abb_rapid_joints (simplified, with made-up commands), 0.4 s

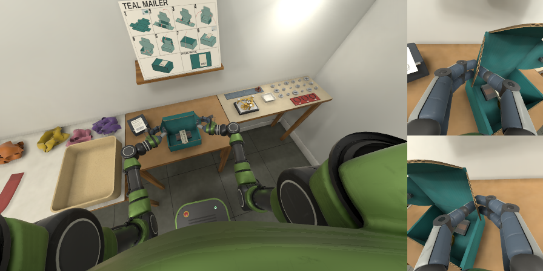R joints 5 2 92 80 -76 24, 628 -86 155, 82 47 -31, 46 -88 -14, 0, tips 0 -5 144, 12 8 145, -12 11 146. L joints 12 -2 97 80 -75 25, 612 154 153, 88 -35 -31, -33 -94 14, 0, tips 0 9 144, 12 -4 145, -12 -7 146. Torso joints 661. Base. Camera 99 -13 851, 51 -10 -86, -19 -98 0
T_ROB_R: MoveAbsJ [4.8,2.3,91.7,80.0,-75.7,24.4], v10, fine, tool0;
T_ROB_R: g_MoveTo 0.0;
T_ROB_R: Set_thumb [0.0,-5.3,144.0];
T_ROB_R: Set_index [11.5,7.5,144.5];
T_ROB_R: Set_middle [-11.5,11.1,146.5];
T_ROB_L: MoveAbsJ [12.4,-2.5,96.6,79.9,-75.2,24.7], v10, fine, tool0;
T_ROB_L: g_MoveTo 0.0;
T_ROB_L: Set_thumb [0.0,8.7,143.6];
T_ROB_L: Set_index [11.5,-4.1,145.1];
T_ROB_L: Set_middle [-11.5,-7.5,146.4];
Set_torso [660.9];
Set_base [0.0,0.0,0.0];

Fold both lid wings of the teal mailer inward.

T_ROB_R: MoveAbsJ [-3.1,-0.1,101.2,65.2,-65.4,47.2], v150, fine, tool0;
T_ROB_R: Set_thumb [0.0,11.6,135.0];
T_ROB_R: Set_index [11.5,-2.5,140.4];
T_ROB_R: Set_middle [-11.5,-6.4,139.0];
T_ROB_L: MoveAbsJ [3.7,-4.7,105.6,65.2,-64.2,47.1], v150, fine, tool0;
T_ROB_L: Set_thumb [0.0,-8.2,134.4];
T_ROB_L: Set_index [11.5,7.5,140.3];
T_ROB_L: Set_middle [-11.5,9.9,138.4];
Set_base [-0.2,0.0,0.0];
